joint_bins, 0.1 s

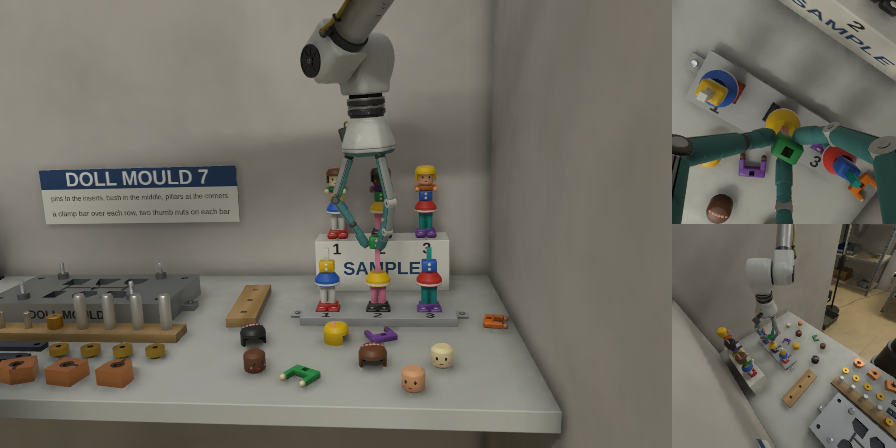R joints 53 96 -89 115 72 -56 132, 330 -583 131, 3 -5 -100, -28 -96 4, 18, tips 0 -15 199, 14 8 199, -14 8 200. Torso joints 533. Base. Camera -541 -339 344, 96 -20 -20, -21 -98 -3

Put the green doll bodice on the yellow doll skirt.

126 126 127 125 127 130 129 4 128 128 128 128 128 128 128 128 128 128 128 128 128
